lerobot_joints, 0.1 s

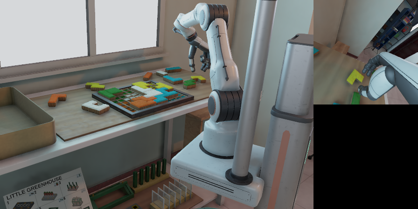R joints 47 31 75 -62 82 65, 432 -574 97, 0 1 -100, -54 -84 -1, 46, tips 21 32 177, 33 100 178, 9 100 178, -14 57 94, -31 56 84. Torso joints 360. Base. Camera -276 1069 570, 47 -80 -37, -85 -52 4
{"j1.pos": 46.7, "j2.pos": 30.7, "j3.pos": 75.3, "j4.pos": -61.7, "j5.pos": 81.6, "j6.pos": 65.3, "grip.pos": 34, "thumb_x.pos": 21.4, "thumb_y.pos": 32.5, "thumb_z.pos": 176.6, "index_x.pos": 33.5, "index_y.pos": 99.7, "index_z.pos": 177.6, "middle_x.pos": 8.7, "middle_y.pos": 100.1, "middle_z.pos": 177.6, "ring_x.pos": -14.0, "ring_y.pos": 57.2, "ring_z.pos": 93.7, "little_x.pos": -30.6, "little_y.pos": 55.6, "little_z.pos": 84.4, "t1.pos": 360.3, "forward.pos": 0.0, "left.pos": 0.0, "turn_left.pos": 0.0}

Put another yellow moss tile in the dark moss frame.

{"j1.pos": 48.0, "j2.pos": 33.5, "j3.pos": 73.0, "j4.pos": -62.7, "j5.pos": 83.2, "j6.pos": 67.3, "grip.pos": 34, "thumb_x.pos": 21.6, "thumb_y.pos": 32.5, "thumb_z.pos": 176.6, "index_x.pos": 33.4, "index_y.pos": 99.8, "index_z.pos": 177.6, "middle_x.pos": 8.7, "middle_y.pos": 100.1, "middle_z.pos": 177.6, "ring_x.pos": -14.3, "ring_y.pos": 57.2, "ring_z.pos": 93.4, "little_x.pos": -30.3, "little_y.pos": 55.6, "little_z.pos": 84.4, "t1.pos": 360.4, "forward.pos": 0.0, "left.pos": 0.0, "turn_left.pos": 0.0}
